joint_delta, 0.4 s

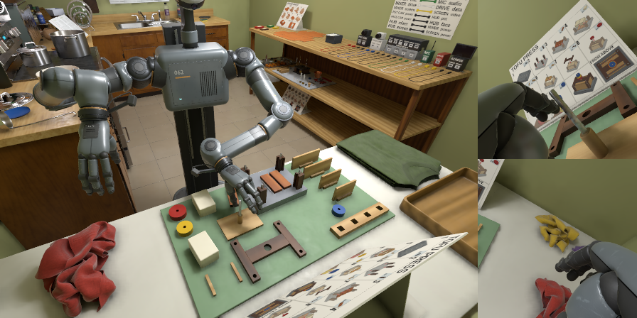R joints 42 79 -18 100 -113 82 -146, 584 -312 254, 1 0 -100, 99 -17 1, 96, tips 17 -13 122, 29 106 123, 6 107 125, -18 107 121. L joints 53 28 -77 94 -9 -95 103, 633 39 65, 48 22 -85, -78 -34 -53, 96, tips 17 12 122, 29 -105 124, 6 -107 124, -13 -40 66. Torso joints 619. Camera 1155 -154 672, -76 25 -60, 31 95 0

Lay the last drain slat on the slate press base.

R501500500501500501500500t500500500r500500500 L515536532576549492454500t500500500i500499500r500500500
